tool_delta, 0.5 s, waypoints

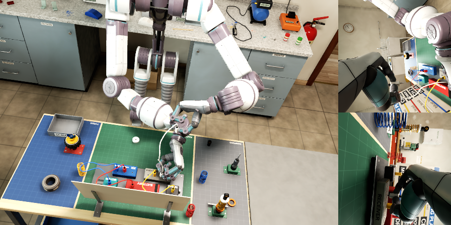R 77 1227 705, -73 48 -49, 49 -14 -86, 0, tips 23 44 133, 28 70 136, 9 55 80. L 117 951 756, -53 57 -63, 76 0 -65, 0, tips 25 -42 133, 27 -69 136, 9 -56 80. Base. Camera 1293, 7 74 66, 100 -10 0

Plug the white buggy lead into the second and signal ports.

R502500503500500500500t505523487i505476483m500501499 L500500500500500500499t501496499i501504498m500500500
